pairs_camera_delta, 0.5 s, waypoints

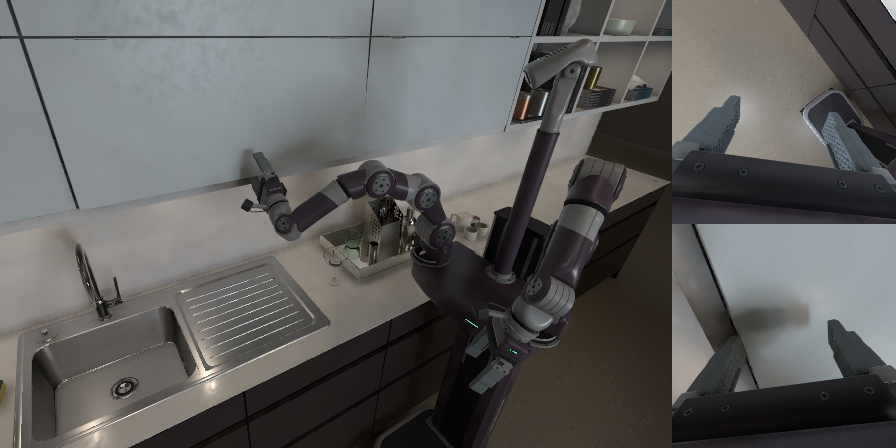R -237 -164 1135, -48 -78 40, 29 -58 -77, 94. L 299 306 811, -45 77 45, 23 -38 89, 94. Camera 1042, 5 -86 -51

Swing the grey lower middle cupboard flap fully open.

R: position x=+28 y=+16 z=-40 rotation rx=+1.4 ry=-0.6 rz=+0.9 | L: position x=+2 y=+1 z=-1 rotation rx=+0.1 ry=-0.1 rz=+0.2
